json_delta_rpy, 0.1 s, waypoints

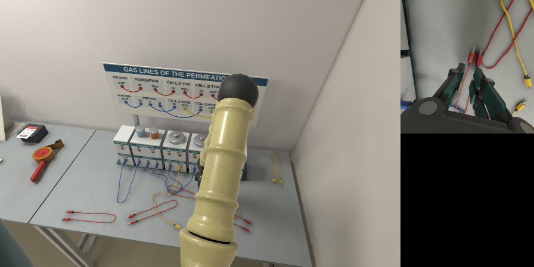R 598 -450 913, 1 1 -100, -80 60 0, 22. Camera -8 -194 1945, 69 -25 -68, -32 -95 3

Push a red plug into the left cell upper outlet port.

{"arm": {"position": {"x": 2.8, "y": 0.5, "z": -6.0}}}
